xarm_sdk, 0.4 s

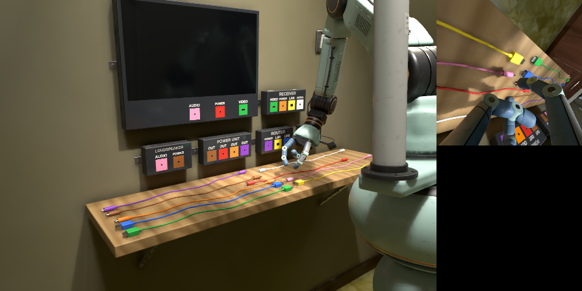R 396 -57 854, -1 58 -82, -2 82 58, 36, tips 0 29 103, 21 12 147, -21 12 147. Base. Camera -368 763 1171, 81 -54 -22, -56 -83 -1
arm.set_servo_cartesian([395.8, -56.6, 853.9, 144.8, 0.0, -178.7])
arm.set_gripper_position(214)
arm.move_thumb(0.0, 28.7, 102.6)
arm.move_index(21.1, 12.4, 146.7)
arm.move_middle(-21.2, 12.4, 146.7)
base.move(0.0, 0.0, 0.0)

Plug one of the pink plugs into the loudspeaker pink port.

arm.set_servo_cartesian([394.9, -58.5, 840.4, 144.8, -0.2, -178.4])
arm.set_gripper_position(211)
arm.move_thumb(0.0, 28.6, 102.0)
arm.move_index(21.1, 12.4, 147.0)
arm.move_middle(-21.1, 12.4, 147.0)
base.move(-0.2, 0.0, 0.0)
